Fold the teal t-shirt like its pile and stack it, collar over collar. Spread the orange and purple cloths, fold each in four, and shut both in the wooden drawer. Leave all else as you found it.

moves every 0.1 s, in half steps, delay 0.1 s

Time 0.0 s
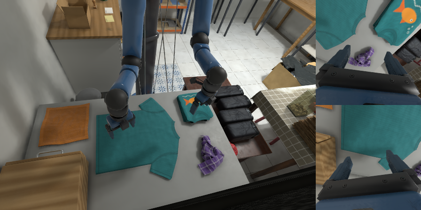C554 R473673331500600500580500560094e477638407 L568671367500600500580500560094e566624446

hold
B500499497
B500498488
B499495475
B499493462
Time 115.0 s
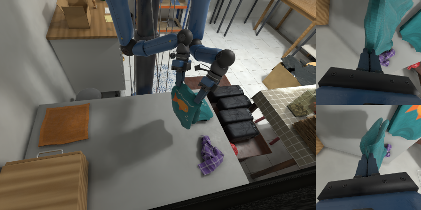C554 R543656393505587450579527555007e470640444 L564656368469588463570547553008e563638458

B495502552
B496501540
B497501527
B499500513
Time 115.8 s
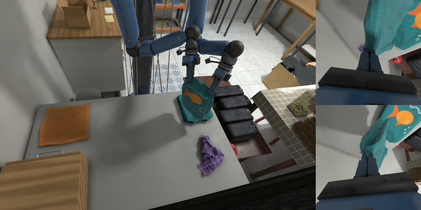C554 R557656403513587452569527567007e478640441 L581656382476588458561547564008e567638473

hold
hold
hold
hold
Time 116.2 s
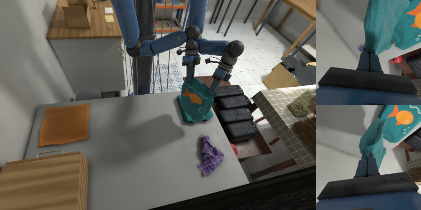C554 R557656404513587452569527567007e478640441 L581656382476588458561547564008e567638473

hold
hold
hold
hold
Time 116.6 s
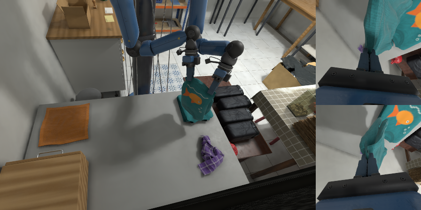C554 R557656403513587452569527567007e478640442 L581656382476588458561547564008e567638473

hold
hold
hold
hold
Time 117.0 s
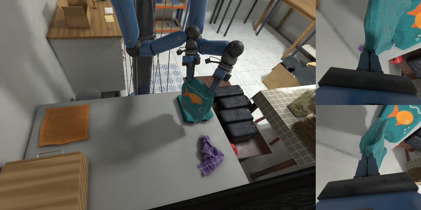C554 R557656404513587452569527567007e478640442 L581656382476588458561547564008e567638473

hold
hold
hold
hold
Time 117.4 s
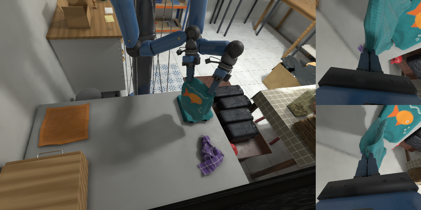C554 R557656403513587452569527567007e478640441 L581656382476588458561547564008e567638473

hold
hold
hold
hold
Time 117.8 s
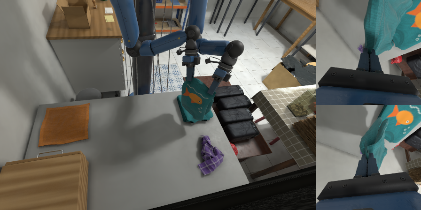C554 R557656403513587452569527567007e478640441 L581656382476588458561547564008e567638473

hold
R497500499 L497500499
R496500497500502500500 L496500495 B500500502
R494498496 L492500493500502500500 B499501505
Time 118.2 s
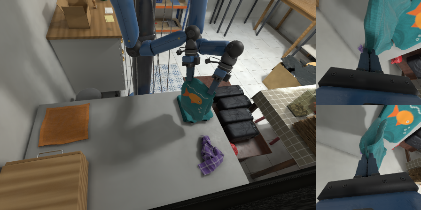C554 R557656403513587452569527567007e478640442 L581656382476588458561547564008e567638473

R492498493500502500500 L491498491 B499501507
R489500490500502500500 L488498488500504500500 B498501508
R486498489500504500500 L483498483500504500500 B498502510
R482498486500506500500 L480500481500504500500 B498502512
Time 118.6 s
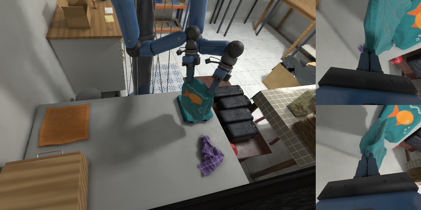C554 R557656403513587452569527567007e478640441 L581656382475588459561547564008e567638473

R482498484498506501500 L477500480500506500500 B498502514
R480500481498506501500 L476500476500506500500 B497502516
R476500478500506500500 L472498473498506501500 B497503518
R475498479500506500500 L471498471498506501500 B497503519
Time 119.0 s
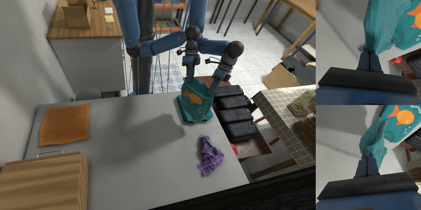C554 R557656403513587452569527567007e478640442 L581656381476588459561547564008e568637474

R475498479500508500500 L469498471500508500500 B496503520
R473500475500508500500 L467498467500508500500 B496503521
R470498474500508500500 L464500466500508500500 B496504522
R470498474500508500500 L462500467499508498500 B496504522
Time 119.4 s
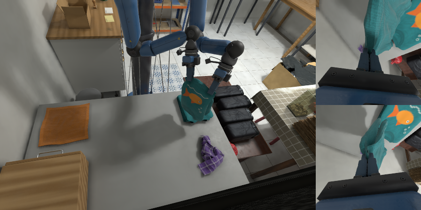C554 R557656403513587452569527567007e478641442 L581656382475588458561547564008e569635475

R469500472498508501500 L464498466499508498500 B496503523
R469500472498510501500 L463498464500510500500 B496503523
R469498472500510500500 L461498463498510501500 B496504523
R469498472500508500500 L462500465498508501500 B495504523
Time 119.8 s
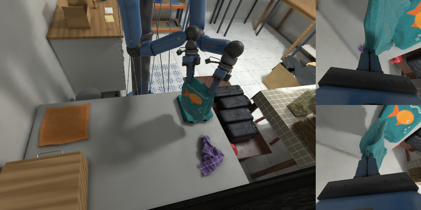C554 R557656403513587452569527567007e478641443 L581656382476588459561547564008e569633476

R470498474500508500500 L464500466500508500500 B496503524
R470498474500510500500 L464498466500508500500 B496503523
R470500474498508501500 L464498466500508500500 B496504522
R472500473498508501500 L465500468500508500500 B496504521
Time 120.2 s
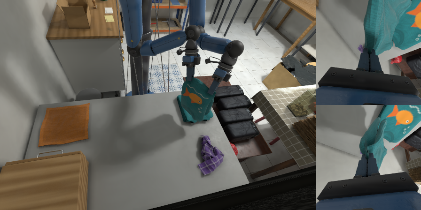C554 R557656403513587452569526567007e479641443 L581656382476588458561547564008e569630477

R474498477500508500500 L469498471500508500500 B496503520
R475498479500508500500 L471498471498508501500 B497502519
R475500481500506500500 L471500471498506501500 B497503518
R477500480500506500500 L473500475500506500500 B497503517
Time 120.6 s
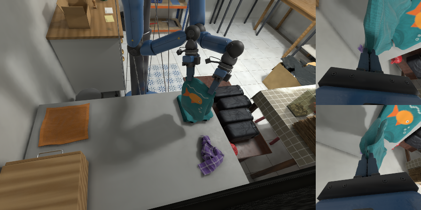C554 R557656403513587452569527567007e479641445 L581656382476587458561548564008e569627478

R483498482500506500500 L478498477500506500500 B497502515
R484498485498504501500 L480498481500504500500 B498502513
R485500487498504501500 L483498483500504500500 B498502511
R489500490 L487500486 B498501509
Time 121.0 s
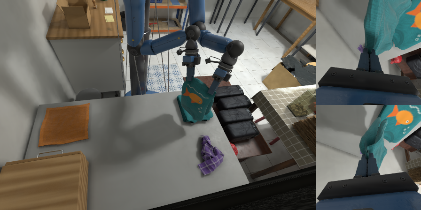C554 R557656404513587452569527567007e479641446 L582656382476588458560547564008e569625479

R492498493500502500500 L489500490500502500500 B499501507
R493498494 L491498491 B499501505
L496500495
R497500499500500500500
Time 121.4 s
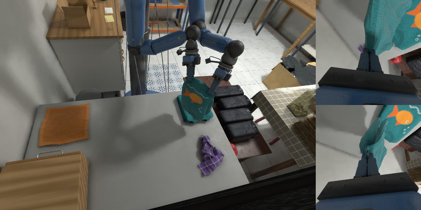C554 R557656404513587452569527568007e480641446 L582656382476588458560547564008e569624479

hold
L500498500
hold
R501498502
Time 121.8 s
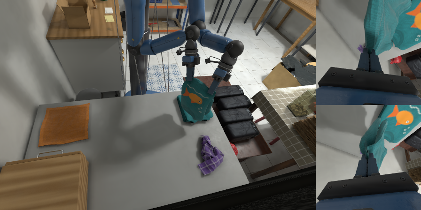C554 R557656404513587452569527567007e479641446 L581656382476588458560547564008e569624480

hold
hold
hold
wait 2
R511500482501488506500 L521500493504488503500
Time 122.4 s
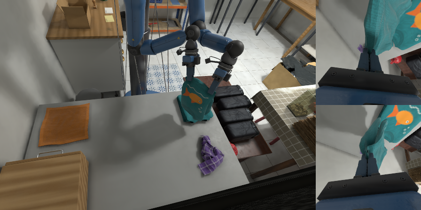C554 R557656404513587452569527567007e479641446 L581656382476588458560547564008e569624480

R522498463501474513500 L541498488505474506500
R525500455500470513500 L548498484505470506500
R525500455499472512500 L546500485505470506500
R524498458499472512500 L542500487505472506500
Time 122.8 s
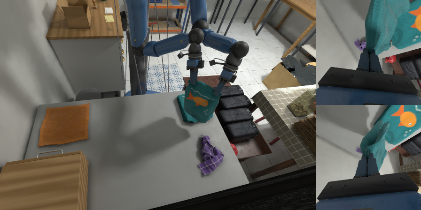C554 R562656396514588455554532578007e485641445 L590656379480588457546547576008e571621477

R523498460499472512500 L539498489505472506500
R522498461499474512500 L535498490505472506500
R521498459498474510500 L532498492503472505500
R522500461498472510500 L530500493503472505500
